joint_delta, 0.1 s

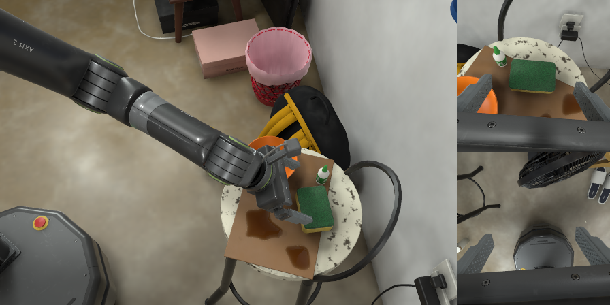R joints 57 -19 62 -5 -116 25, 599 35 937, 0 0 -100, 0 -100 0, 110. L joints 14 31 78 0 -64 -131, 575 533 769, 46 47 -75, 71 -71 0, 110. Torso joints 716. Camera 707 150 1588, -31 39 -87, 79 62 -1

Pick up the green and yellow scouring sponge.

R501500498501501500500 L517493445494539497500
